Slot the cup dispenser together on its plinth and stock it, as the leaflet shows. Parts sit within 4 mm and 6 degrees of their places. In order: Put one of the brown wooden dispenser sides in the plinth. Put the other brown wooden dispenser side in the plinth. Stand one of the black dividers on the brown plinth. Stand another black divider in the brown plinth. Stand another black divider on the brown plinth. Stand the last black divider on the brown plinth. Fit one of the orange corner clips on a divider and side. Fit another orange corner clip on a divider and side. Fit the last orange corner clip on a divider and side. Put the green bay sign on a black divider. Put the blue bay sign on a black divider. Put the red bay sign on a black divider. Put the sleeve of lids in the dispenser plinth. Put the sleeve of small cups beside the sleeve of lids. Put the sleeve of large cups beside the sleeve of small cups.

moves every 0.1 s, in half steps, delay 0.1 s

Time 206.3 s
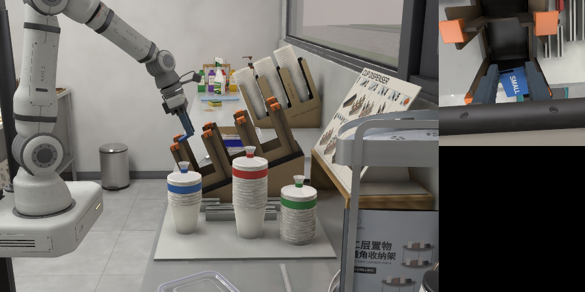C516 R476591615537593500500500400034e390489570

R496484499
hold
hold
hold
R501496512498496502500
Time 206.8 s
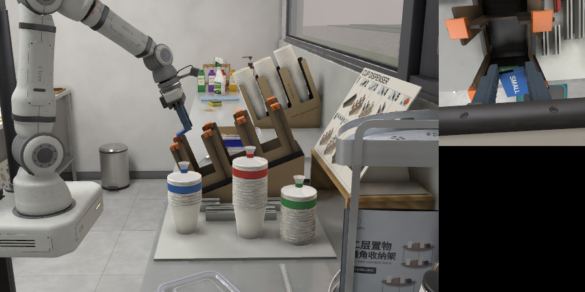C516 R475588615537593500500500400034e387489568

R500492527497492503500
R496486550493484506500
R495480571490478508500
R496478587486472509500
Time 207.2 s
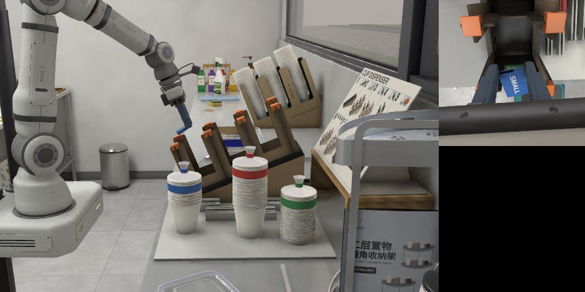C516 R475587620535594499506497400034e389489570

R496478597486470509500
R495484599486468511500
R495494599486468511500
R495506599486468513500
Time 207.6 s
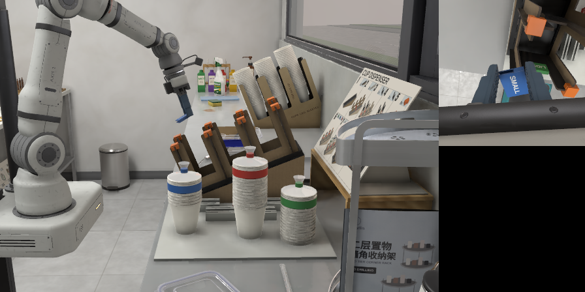C516 R474582640528596496527487405034e397492581

R495518599488468513500
R496530597490466512500
R495540593490466512500
R496550585490468512500
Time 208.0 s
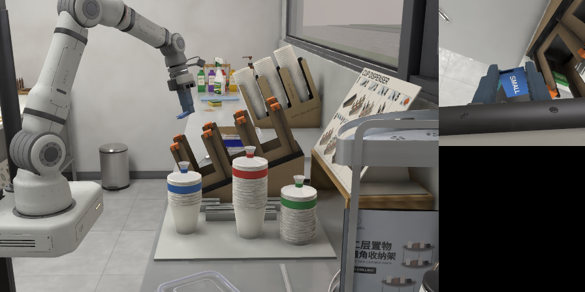C516 R473586661521597492551482416034e406499597

R495560573490468512500
R496568556490466512500
R497576542491466514500
R498584527493468514500
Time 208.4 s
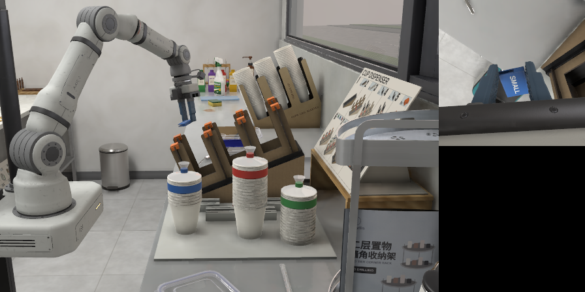C516 R473598677514598489571482432034e413509612

R497592515493468514500
R497594505493466514500
R498598500495466515500
R498598498495468515500
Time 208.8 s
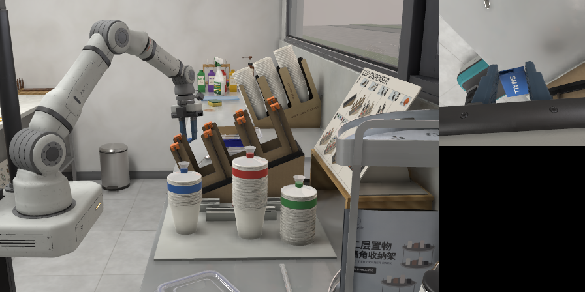C516 R472617680507599485587487453034e419519621

R498596498495470513500
R498582500496474511500
R498564500498478511500
R498544498499486506500
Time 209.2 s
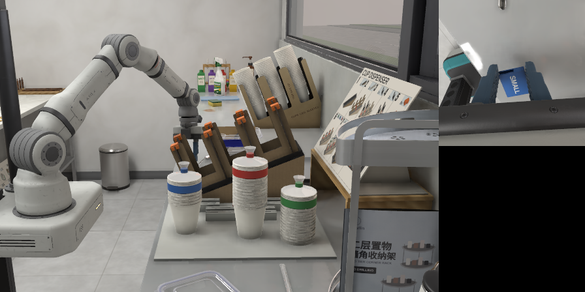C516 R471637680500598482596495473034e425529627

R500530498498494502500
R500520500
R500516500
R500510500
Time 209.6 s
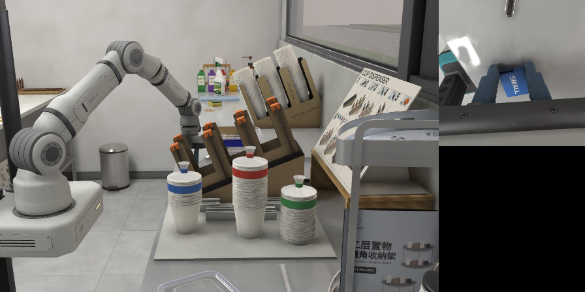C516 R471644680498598481598498480034e427534630

hold
hold
R500504500500500500512
hold
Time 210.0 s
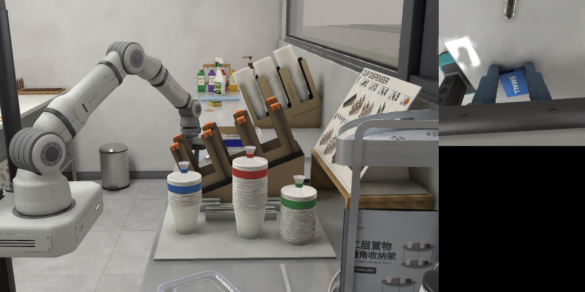C516 R471645680498598482598498480034e427534630

hold
hold
hold
hold
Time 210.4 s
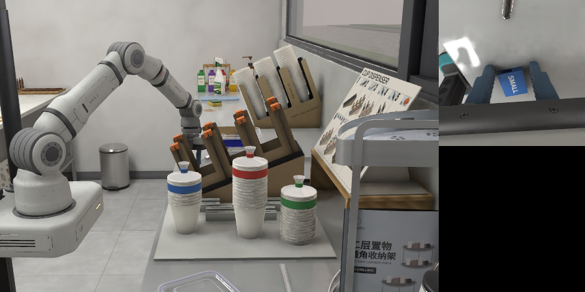C516 R472645680498598482598498480045e427534630

R496492501
R494478501500502500503
R496464501501510504500
R498462498502522508505
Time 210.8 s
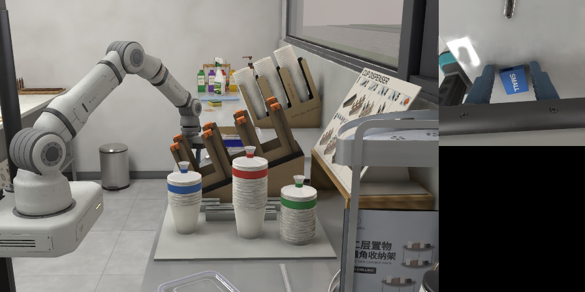C516 R471643680498598482598498479046e427533629

R498464500502530510500
R498466498503534512503
R498468498501536512500
R500472498501536512500
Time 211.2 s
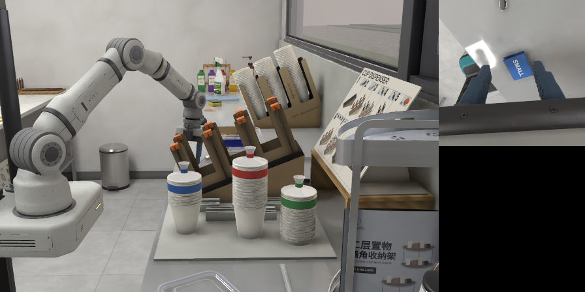C516 R471636680488598485592505461054e428531627

R500478498499536515500
R500480498497536515504
R502486498495536515500
R503488497495536513500
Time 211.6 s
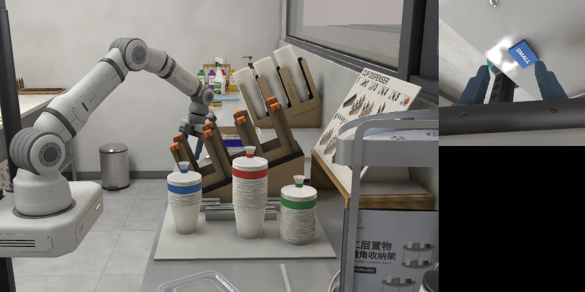C516 R471631680475596489577513438058e431531624

R503492495495534513500
R503494495493534516504
R505498493491534516500
R505502495491534516500
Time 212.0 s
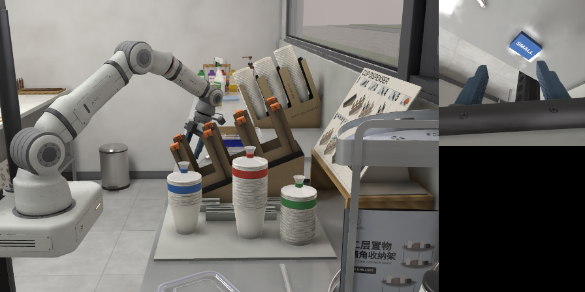C516 R471629679463593493557517419062e435534623

R507504492491534516500
R507508492489532517500
R509514492487532517500
R509516492487532517500
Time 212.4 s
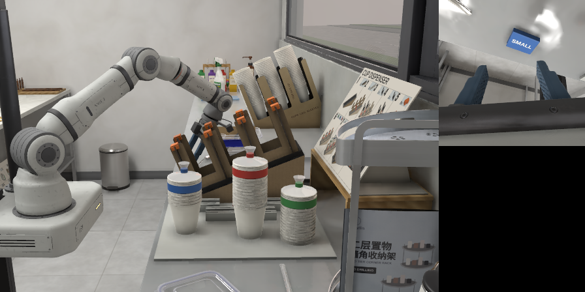C516 R473630678451587497533516407062e440538622

R510520492485530517500
R512522489485528517500
R510524492485526516500
R510522492487524515500
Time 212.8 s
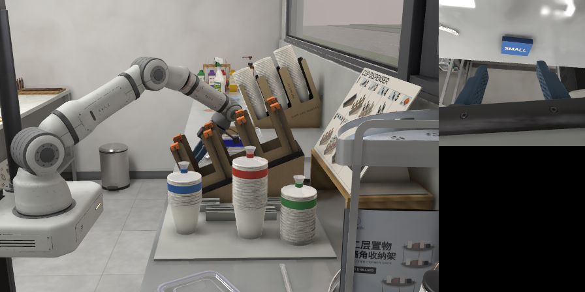C516 R475634676440580501510508401062e446546621

R507518492490518510500
R505512495493512508500
R502504498
hold
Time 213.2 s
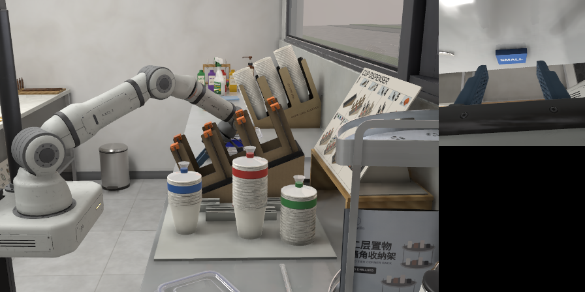C516 R477638675433575503496501400062e450552621

hold
R494506501
R490512502
R482522502500502500500
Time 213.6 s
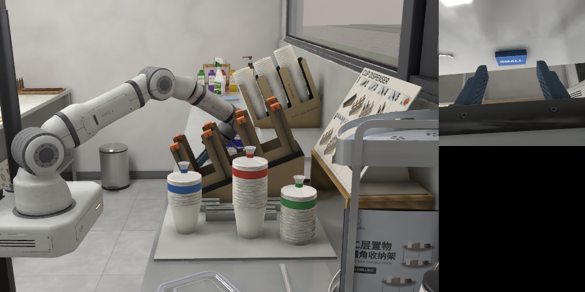C516 R476639675433574504495500400062e450553621

R478526501
R480524502
R486516503
hold
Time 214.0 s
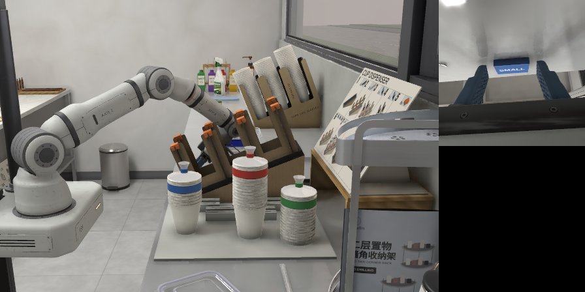C516 R472644675433574504494500400062e449552622

R498502498
hold
R500500500500502500460
R500500500500502500460
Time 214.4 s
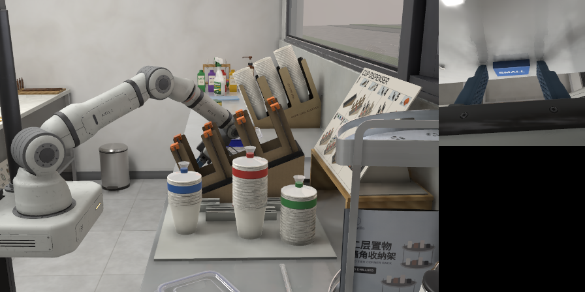C516 R471644675433574504494500400062e449552622

R500500500500500500460
R500500500500500500460
R500500500500500500460
R500500500500500500490
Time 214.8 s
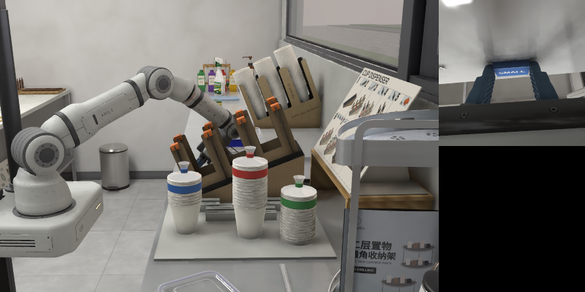C516 R472644675433574505493500400044e449552622

R500500500500500500490
R498500500500500500490
hold
hold
R500500500
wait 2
R500488500500500498500
R500476500499500496500
R500464500499500486500
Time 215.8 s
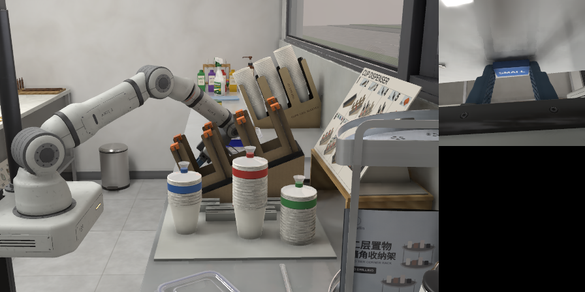C516 R472643675434575504493500400044e449552622

R500456500499500476500
R496448501499500467500
R490446500498500464500
R488446501498498462500
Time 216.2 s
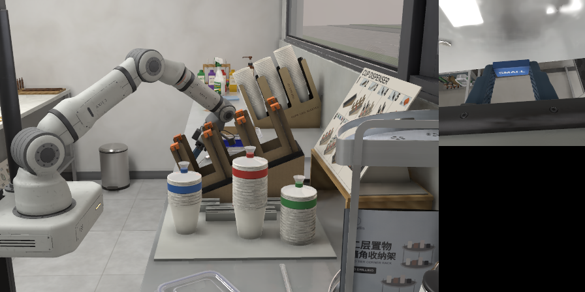C516 R471633675449586504493500400044e443539620

R488446501498498462500
R486446501498500462500
R487448499498500462500
R490454500498500462500
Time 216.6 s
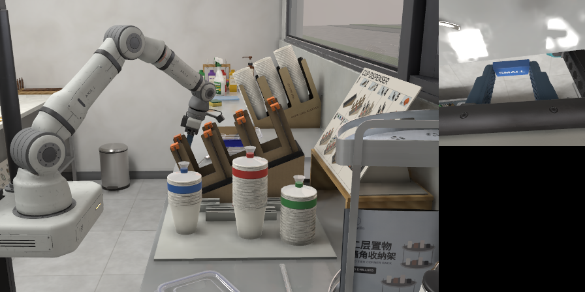C516 R468622675475597502494501400044e429521616

R492464500498500462500
R494476499496500462500
R496484499496500462500
R498496500498500462500
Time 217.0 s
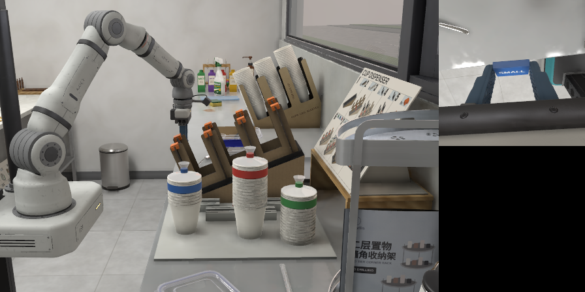C516 R467615675502600500494500400044e417511612

R500506500498500462500
R502518500498500462500
R504528501498500462500
R508538500498500462500
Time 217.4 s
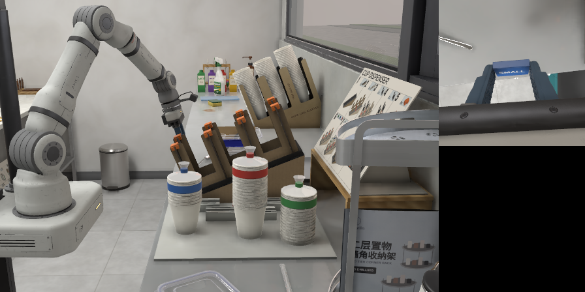C516 R467618675530595499495500400044e409507612

R508546500498500462500
R508554500498500462500
R508554500498500462500
R508554500500500461500
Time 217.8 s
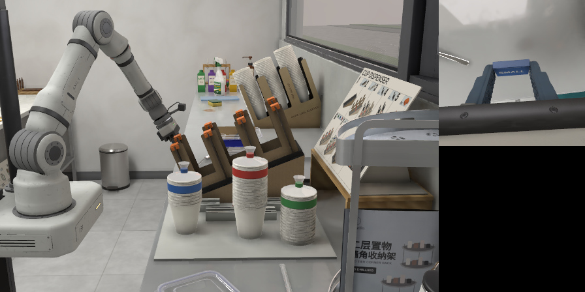C516 R468628675554584497495499400044e407511618

R509550502500500463500
R507540503500500471500
R504530501500500480500
R502524500499500488500
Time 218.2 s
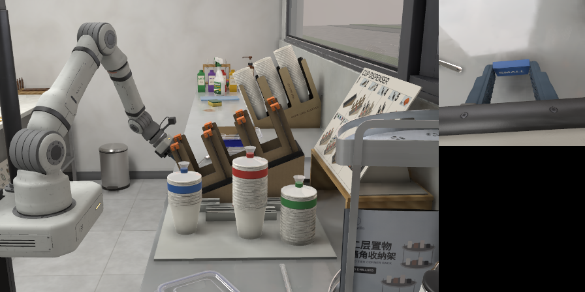C516 R470638675572569496495500400044e406519628

R500520500499500496517
R500512500500500500500
hold
hold
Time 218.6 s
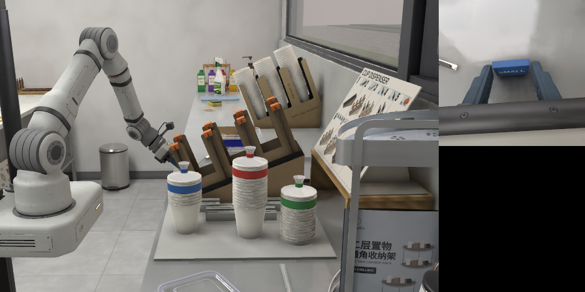C516 R470641675574567496495500400054e407523632

hold
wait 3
R490490500
R480482500500498500496
R470474502495494503500
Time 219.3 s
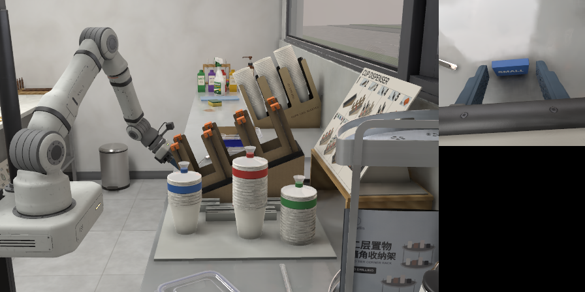C516 R469641675574567496495500400061e406522632

R465472501488490509490
R467474501483484514500
R473478500479478519495
R478482501479476519500
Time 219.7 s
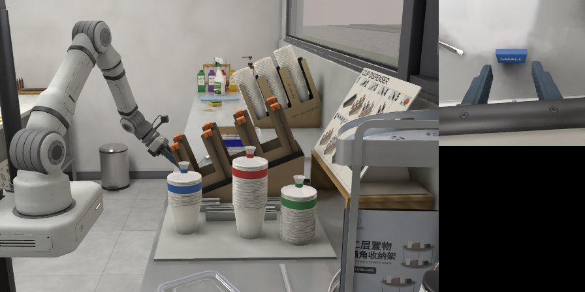C516 R462635675571571496503492400050e402517628

R480484500479476519494
R482486500479474519500
R485486499479474519496
R488488501480472521500
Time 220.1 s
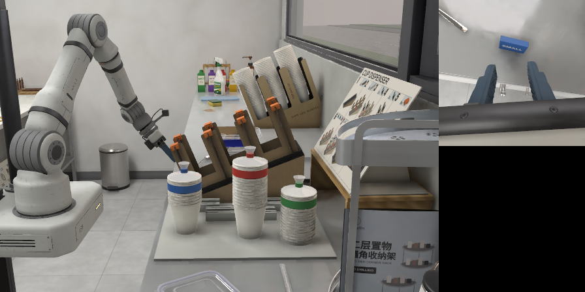C516 R458632675561579497523479405039e401512623

R490490502482472520496
R494492501484472520500
R496494499484470520497
R500496498484470520500
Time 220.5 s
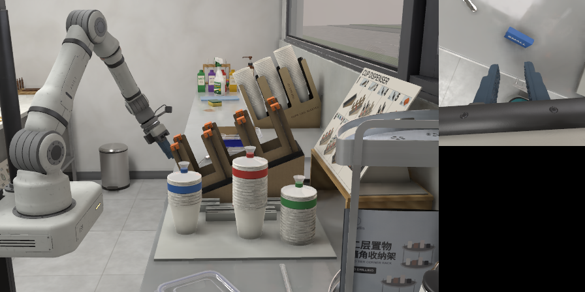C516 R456630676549587498545472415031e402510619

R502496500485470517497
R506496499487470517500
R508498500488468519500
R512500499490468521500
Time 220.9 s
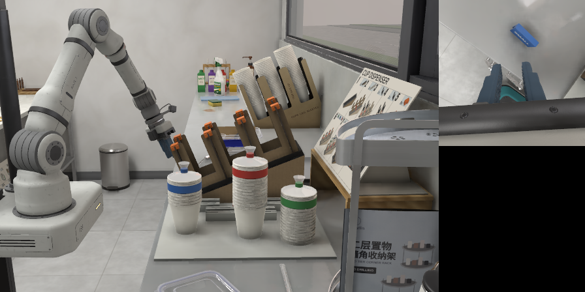C516 R456629675538592498566472430025e404509617

R514504499490468519497
R516504499492466518500
R518506498492466518500
R524506499494466518500
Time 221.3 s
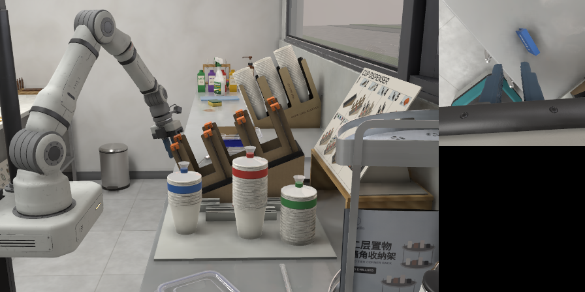C516 R459629675525597499584478450022e409510616

R526508498494466520500
R528508498496466519500
R528510498497468517500
R529510500499468516500
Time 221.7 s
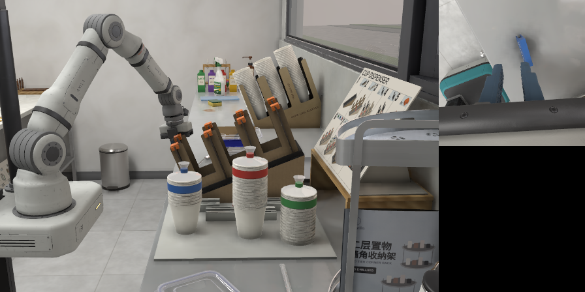C516 R465631675512599499596488473022e416514617

R526510498499472515500
R520506498500480510500
R510504500499486506500
R504500499
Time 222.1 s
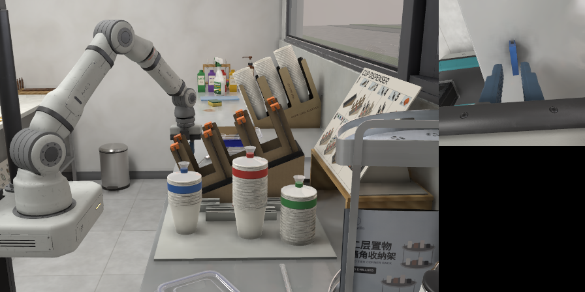C516 R470633675502600500600498492022e422518617

R502500500500498502500
hold
hold
R500508500
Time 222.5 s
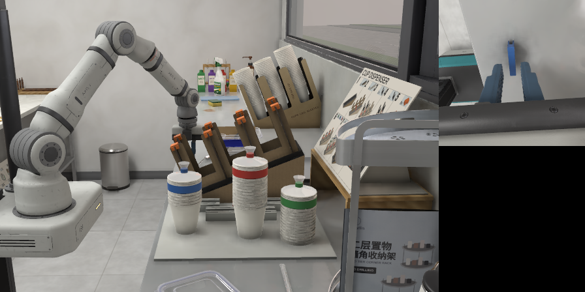C516 R471633675500600500600500495022e423518617

R500518502
R500528502
R498532502500502500500
R498528502
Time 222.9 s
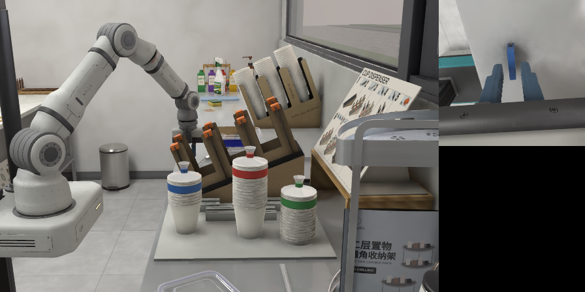C516 R471636675500600500600500495022e424520619

R498522502
R500512502
hold
hold
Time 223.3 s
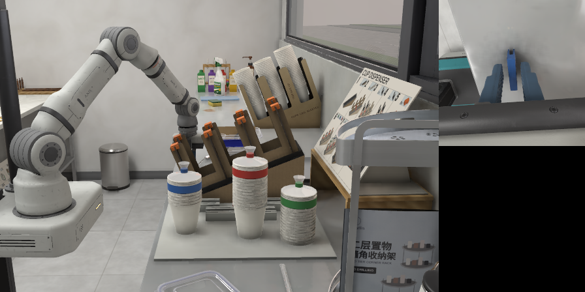C516 R471641675500600500600500494022e425523620

R500500498500500500478
hold
hold
hold
hold
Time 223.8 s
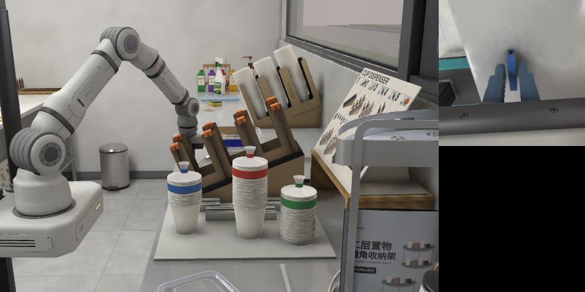C516 R471641675500600500600500494012e425522620

hold
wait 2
R500488500
R500472498
R502448489500500498500
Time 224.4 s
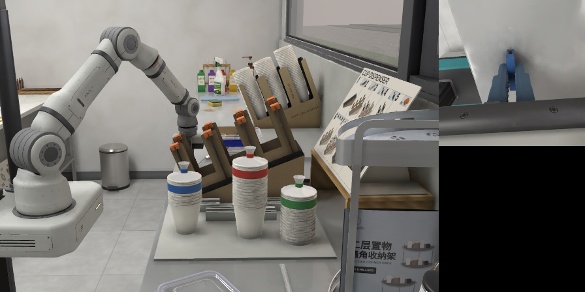C516 R471641675500600500600500494008e425522620

R503430477499500496500
R505418458500500492500
R506414443499498488500
R507414437499498488500
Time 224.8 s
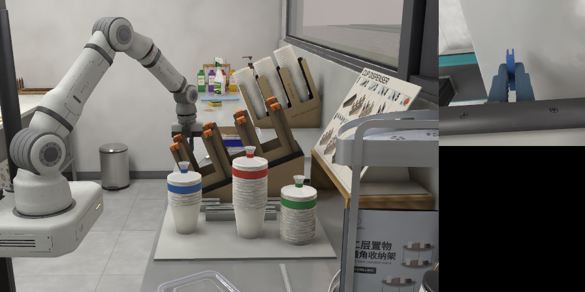C516 R471627671503600500600497494008e420514613

R509416437497498488500
R509416439497498488500
R509416437499500488500
R510420430499500488500
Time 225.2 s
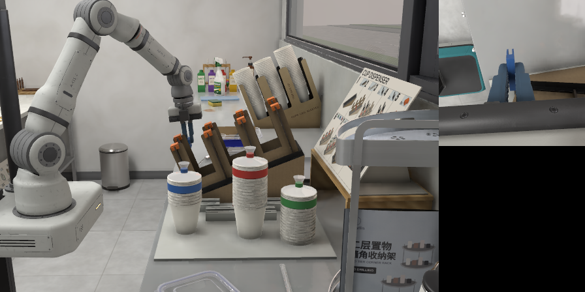C516 R473609657512599500599488496008e412502599

R511424426499498486500
R511430420499498484500
R511436416499498484500
R514446411498498482500
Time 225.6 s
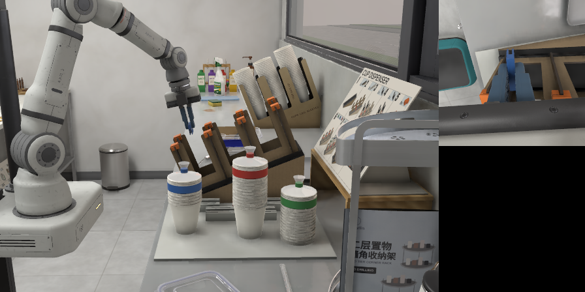C516 R475593642522598500597478497008e401494585

R520460410498498482500
R533490415499500484500
R546522427497500486500
R552550456498500490500
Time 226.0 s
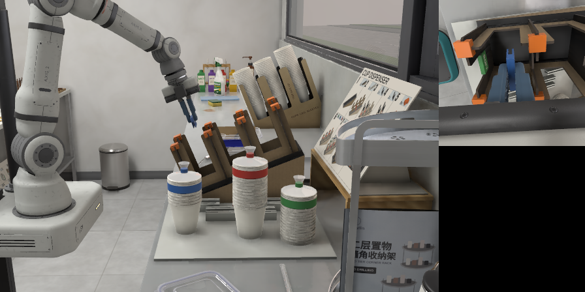C516 R479585623534594501594466498008e392490573

R547562482
R534552495500500498500
R520534500
R508514500
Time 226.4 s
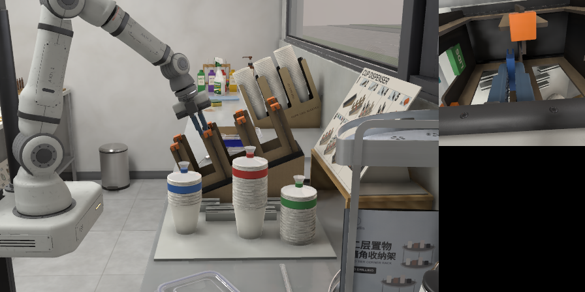C516 R489596617538593500593462499008e400491576

R502504502
hold
R500500500
R500500500
R502502502
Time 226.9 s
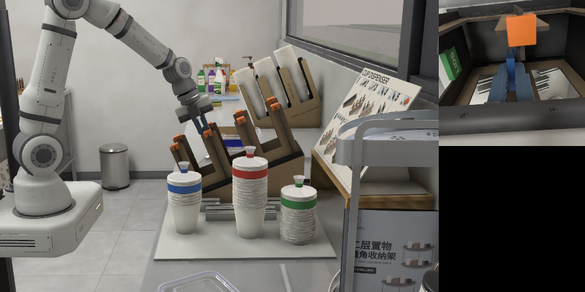C516 R490598617538592500592462499008e401492576

R509502502
R515504503
R520506500
R516510499
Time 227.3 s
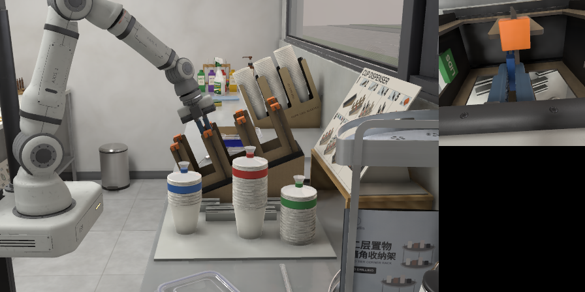C516 R492599618538592500592462499008e403493577

R512512499
R508514500
R506516501
hold
